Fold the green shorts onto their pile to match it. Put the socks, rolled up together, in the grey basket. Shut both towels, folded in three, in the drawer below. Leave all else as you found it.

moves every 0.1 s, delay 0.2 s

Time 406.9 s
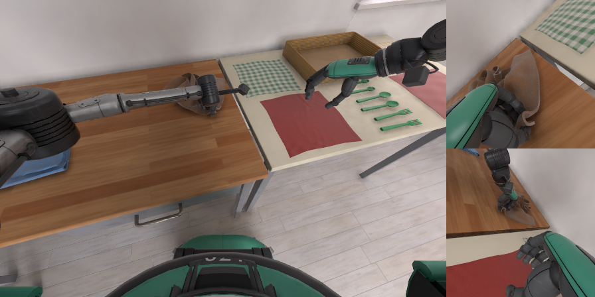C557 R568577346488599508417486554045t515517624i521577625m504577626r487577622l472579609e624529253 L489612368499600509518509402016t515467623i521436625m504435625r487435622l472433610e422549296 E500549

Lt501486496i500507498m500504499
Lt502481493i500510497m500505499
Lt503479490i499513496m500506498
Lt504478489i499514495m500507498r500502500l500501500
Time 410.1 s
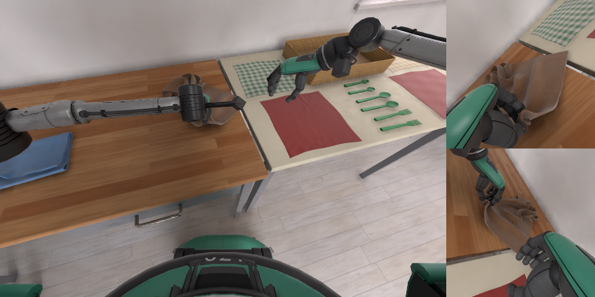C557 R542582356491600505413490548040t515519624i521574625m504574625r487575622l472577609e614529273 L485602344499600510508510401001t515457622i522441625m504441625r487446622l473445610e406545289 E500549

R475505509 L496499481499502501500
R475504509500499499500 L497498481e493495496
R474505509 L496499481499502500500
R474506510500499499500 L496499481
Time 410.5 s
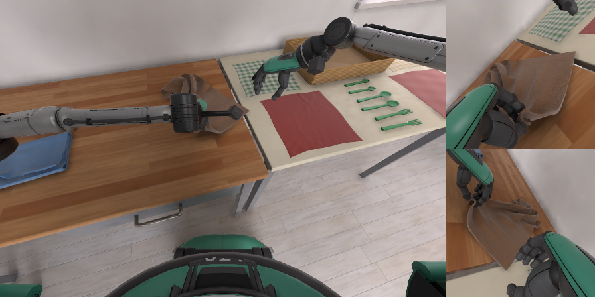C557 R531583360492600504412491546040t515519624i521574625m504574625r487575622l472577609e607528281 L483601336499600509505509401001t515457622i522441625m504441625r487446622l473445610e402545286 E500549

R473506510500498500500 L496499481500502500500
R473506510 L496499481
R473506509500499499500 L496500481499502500500
R473506509500499499500e476500515 L496500482
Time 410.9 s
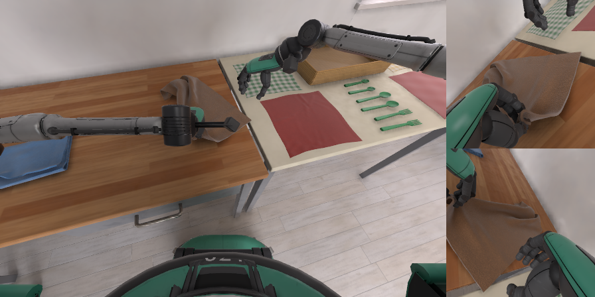C557 R518587365492600503411492544040t515519624i521574625m504574625r487575622l472577609e597530290 L481600327500600509503509400001t515457622i522441625m504441625r487446622l473445610e398544283 E500549

R475506509501499499500e477500513 L496499483
R478505508501499500500e480502511 L497499485500501500500
R483504505500499500500 L498500489
R488503504 L498501493499501501500
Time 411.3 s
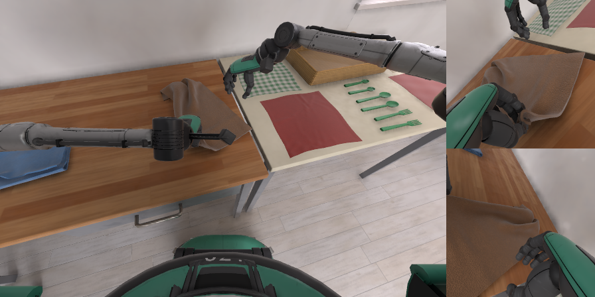C557 R508589369494600503410493543040t515519624i521574625m504574625r487575622l472577609e587531295 L480600319500600509501509400001t515457622i522441625m504441625r487446622l473445610e395545280 E500549

L499500496
hold
hold
hold
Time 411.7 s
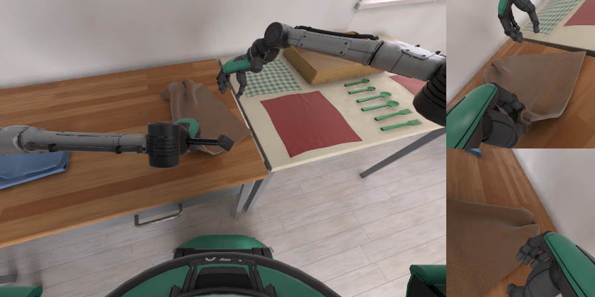C557 R505590370494600502410493542040t515519624i521574625m504574625r487575622l472577609e584531297 L479600317499600508500508400001t515457622i522441625m504441625r487446622l473445610e394545280 E500549

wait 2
B500501501
B498508508
L500499500 B495520520
B491531531
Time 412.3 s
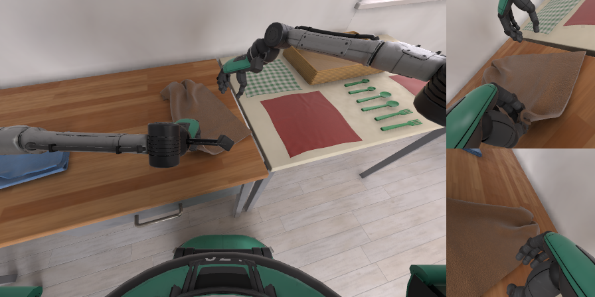C557 R505590370494600503410493542040t515519624i521574625m504574625r487575622l472577609e584531297 L479600317499600508500508400001t515457622i522441625m504441625r487446622l473445610e394545280 E500549

B489538538
R495499498 B489540540
B490537537
B492528528
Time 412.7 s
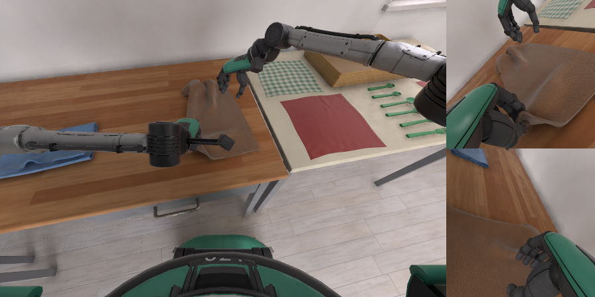C557 R505590370494600503410493542040t515519624i521574625m504574625r487575622l472577609e581531297 L479600318499600508500508400001t515457622i523441625m504441625r487446622l473445610e392544278 E500549

B496515516
hold
hold
hold
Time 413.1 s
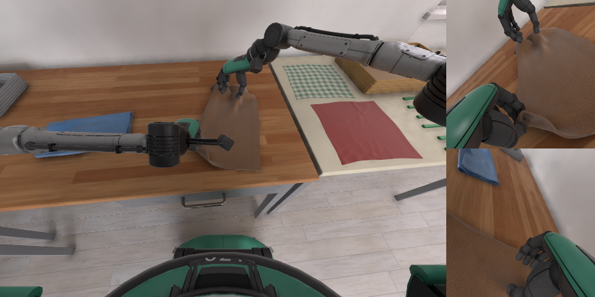C557 R505590370494600503410494542040t515519624i521574625m504574625r487575622l472577609e585531297 L480600318500600508500508400001t515457622i523441625m504441625r487446622l473445610e396545280 E500549

hold
hold
hold
hold
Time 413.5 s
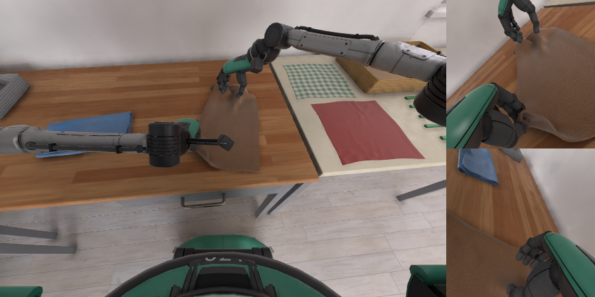C557 R504590370494600503410493543040t515519624i521574625m504574625r487575622l472577609e584531296 L479600317499600508500508400001t515457622i523441625m504441625r487446622l473445610e394545280 E500549

R502500499
R503500496500501500500 L500500500500501500500
R505499491500502500500 L499499500500502500500
R509499484500503499500 L499499500500503500500
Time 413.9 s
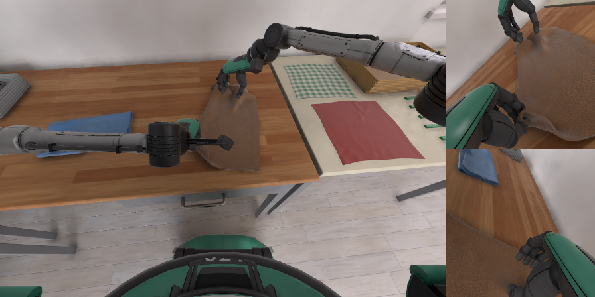C557 R505590369494600503410493543040t515519624i521574625m504574625r487575622l472577609e585531296 L479600317499600508500508400001t515457622i523441625m504441625r487446622l473445610e394544280 E500549

R513500478500504499500 L500499500499504500500
R515500474500505500500 L500500501499506500500
R516500471499506500500 L499499501500506500500
R515500469499506499500e525488482 L499499501500506500500
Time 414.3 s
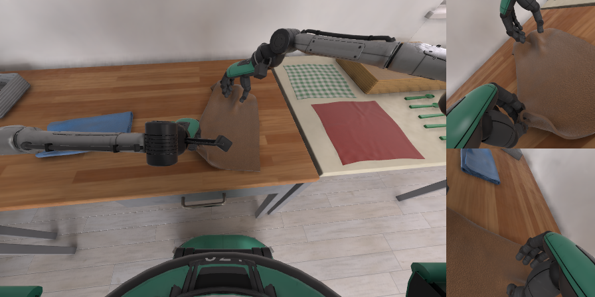C557 R509590362495600503412494547040t515519624i521574625m504574625r487575622l472577609e594528291 L479600318500600507494507400001t515457622i523441625m504441625r487446622l473445610e393544278 E500549

R514500469499505499500e522487482 L499499501499507500500
R513500469499505499500 L499500501499507500500
R512501469499506499500 L499500501499506500500
R511502468499506499500 L499500501499506500500
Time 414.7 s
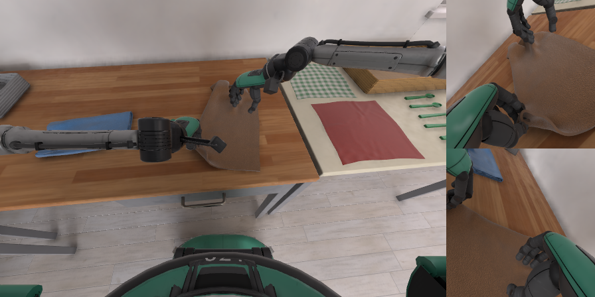C557 R515590350496600503416495554040t515519624i521574625m504574625r487575622l472577609e602524285 L479600318500600507486507401001t515457622i523441625m504441625r487446622l473445610e391543277 E500549

R509501469499506499500 L499499501499506499500
R507502469499505500500 L499499501499506500500
R506504468499503500500e515500482 L499500501500506500500
R506506468500502500500e514502482 L500500501500505500500
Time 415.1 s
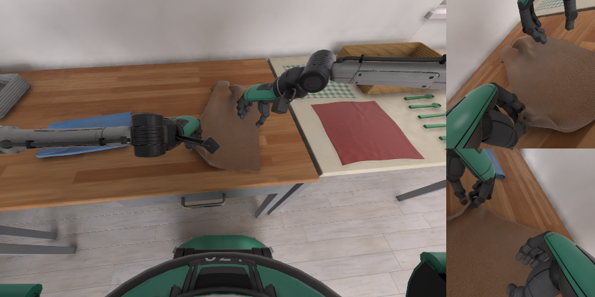C557 R520591337497600503421496561040t515519624i521574625m504574625r487575622l472577609e610523277 L479600319501600505477505403001t515457622i523441625m504441625r487446622l473445610e389542274 E500549

R506508468500502500500e513505482 L499500501499505500500m500509496
R505511468500502500500e513507482 L499499501499505500500
R505513469500502500500 L499499501500504500500
R504513471500502500500 L499500501500504500500
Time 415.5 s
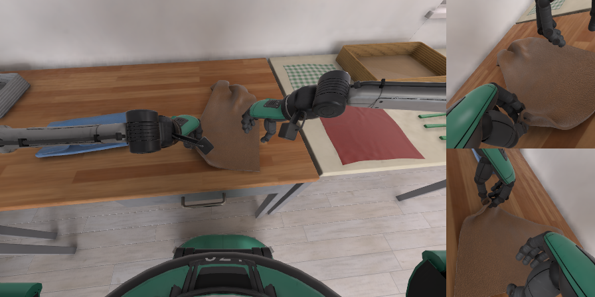C557 R523594322497600503424495565040t515519624i521574625m504574625r487575622l472577609e618525267 L478600319501600504468504405001t516457622i523441625m504441625r487446622l473445610e387540272 E500549

R503511475499502500500 L499500501500504500500
R502508481 L500499501499503500500
R501506487500501500500 L500500500499502500500
R500503493 L500500500
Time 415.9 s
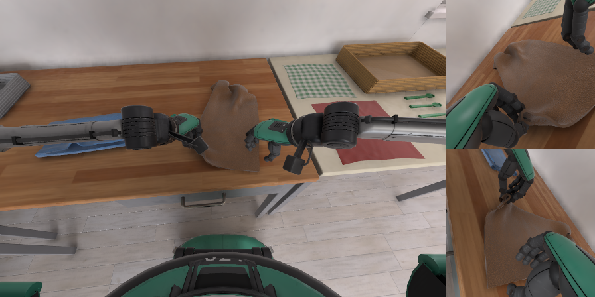C557 R525598311496600503426495567040t515519624i521574625m504574625r487575622l472577609e620528262 L478600319502600504463504407001t516457622i523441625m504442625r487446622l473445610e386540272 E500549

hold
hold
hold
hold
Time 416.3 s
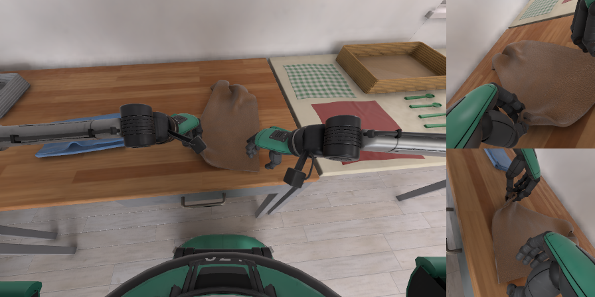C557 R525600308496600504427495568040t515519624i521574625m504574625r487575622l472577609e621529260 L478600319502600503461503408001t516457622i523441625m504442625r487447622l473445610e386540271 E500549

hold
R499500500 L499499500
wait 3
R500502500
R500504499
R500506498
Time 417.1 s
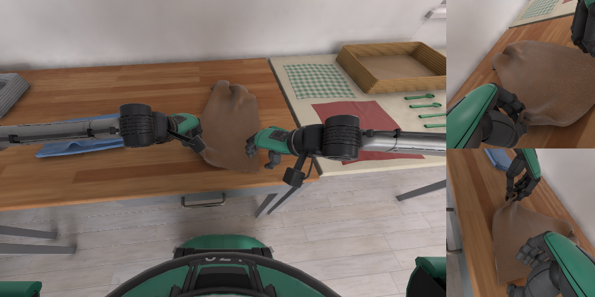C557 R525600308496600503427495568040t515519624i521574625m504574625r487575622l472577609e621529261 L478600320502600503461503408001t516457622i523441625m504442625r487447622l473445610e386539271 E500549

R500508498501500501500
R499510498501501501500
R499511498
R499511497
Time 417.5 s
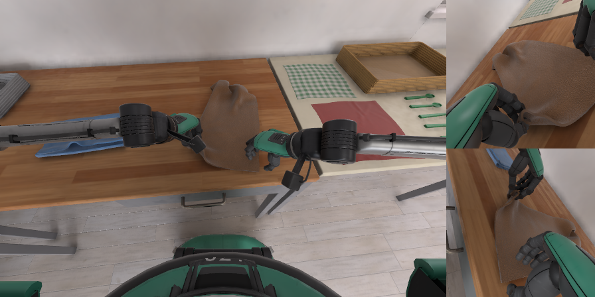C557 R525603307496600504427494568040t515519624i521574625m504574625r487575622l472577609e621530261 L478600320502600503461503408001t516457622i523441625m504442625r487447622l473445610e386539271 E500549

R499509498
R500507498500501501500
R500505499
hold
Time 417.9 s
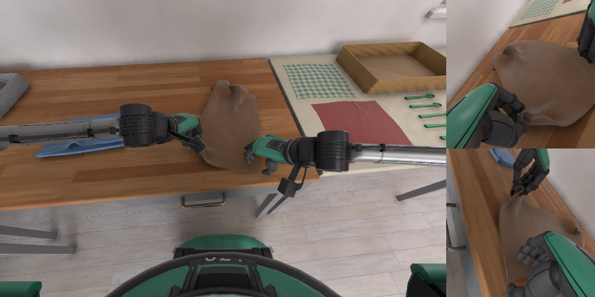C557 R524607307495600504427494568040t515519624i521574625m504574625r487575622l472577609e621532262 L478600320502600503461503408001t516457622i523441625m504442625r487447622l473445610e386539271 E500549

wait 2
R500500500
R500501500
R500502500
R500502500
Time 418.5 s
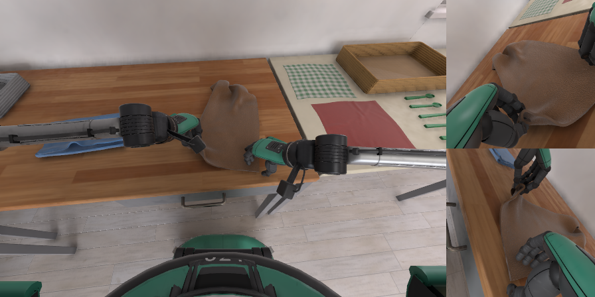C557 R524609306495600504428493569040t515519624i521574625m504574625r487575622l472577609e621533262 L478600320502600503461503408001t516457622i523441625m504442625r487447622l473445610e386539271 E500549

R500503500
R500503499
R500502500
R500502500
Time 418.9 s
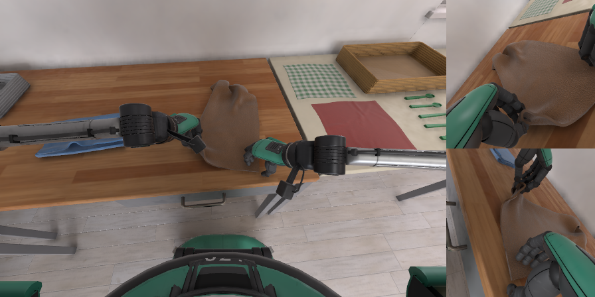C557 R524610307495600504428493569040t515519624i521574625m504574625r487575622l472577609e620534262 L478600320502600503461503408001t516457622i523441625m504442625r487447622l473445610e386539271 E500549

R500503500
Ri500501500
R500502500
hold
L500500500
Rt501501500
hold
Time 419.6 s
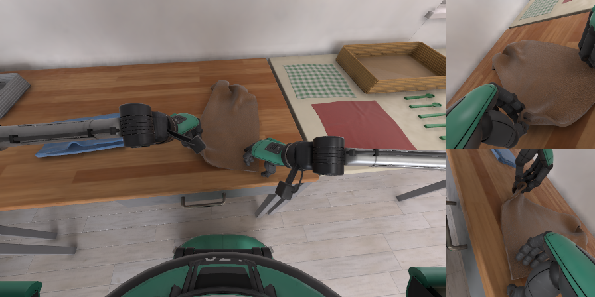C557 R524610307495600504428493569041t515519624i521574625m504574625r487575622l472577609e620534263 L478600319502600503461503408001t516457622i523441625m504442625r487447622l473445610e386539271 E500549

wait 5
Rr500496500l501496500
Rt501507500i500497500m500498500r500494500l501494500
R499502500t501513498i500494499m500496499
Rt502521495i500490498m500494498r500497500l500497500
Rt501516496m500494499r500497500l500497500
Rt499491502i500503501m500501501r500503500l500503500
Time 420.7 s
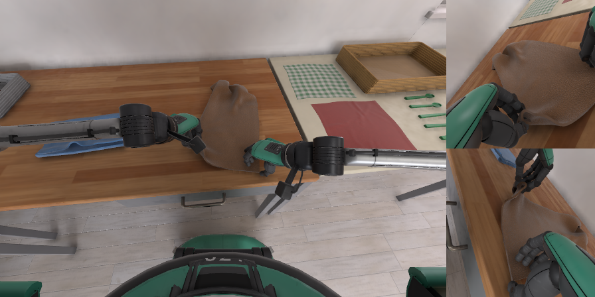C557 R524610307495600504428493569030t515527624i521571625m504572625r487570622l473572609e620534263 L478600320502600503461503408001t516457622i523441625m504442625r487447622l473445610e386539271 E500549

R501501500t499489504i500504502r500499500l500499500
R500502501t500496502i500501501m500501501r500497500l500497500
Rt500505499i500497500m500499500
Rt500505499r500496500l500496500
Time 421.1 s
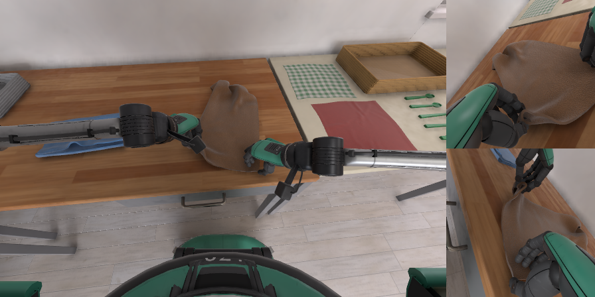C557 R524610307494600505428493569026t515528624i521569625m504570625r487568622l473570609e620534263 L478600320502600503461504408001t516457622i523441625m504442625r487447622l473445610e386539271 E500549

R500502501t501508498i500496499m500498500
Rt501506499i500496499m500498500
Rt501512496i500493498m500496499r500499500l500499500
R500502500t501515495i499490498m500495499
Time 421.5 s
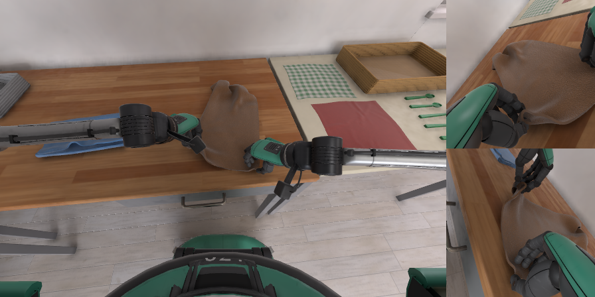C557 R523611307494600505428493569016t516536622i521566624m504568624r487564622l473566610e620534263 L478600319502600503461503408001t516457622i523441625m504442625r487447622l473445610e386539271 E500549

Rm500495499r500498500l500498500
R500502500t501506498i500495499
Rt500503499m500498500r500497500l500497500
Rt500499501i500498500m500499501
